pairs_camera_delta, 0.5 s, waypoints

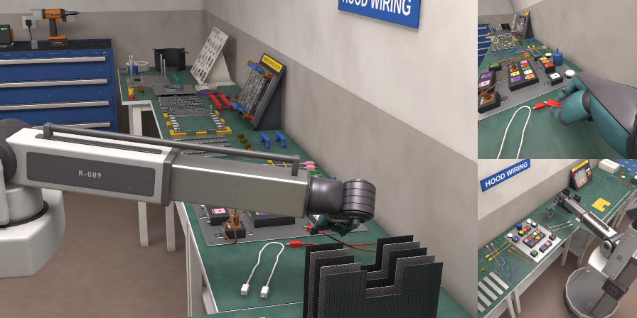R 177 163 1383, -54 61 59, 55 -27 79, 0, tips 16 41 122, 15 64 122, 7 33 70, -8 29 64, -17 31 57. Base. Camera 678, 0 -95 -33

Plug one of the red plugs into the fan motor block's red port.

position x=+6 y=-56 z=+66 rotation rx=-16.9 ry=+9.2 rz=-23.2 grip=+1 thumb thumb_x=+1 thumb_y=+15 thumb_z=-7 index index_x=+2 index_y=-15 index_z=-4 middle middle_x=+0 middle_y=+0 middle_z=+0 ring ring_x=-1 ring_y=+0 ring_z=-2 little little_x=+1 little_y=+0 little_z=+1 | base forward=+0 left=+0 turn_left=+0.0
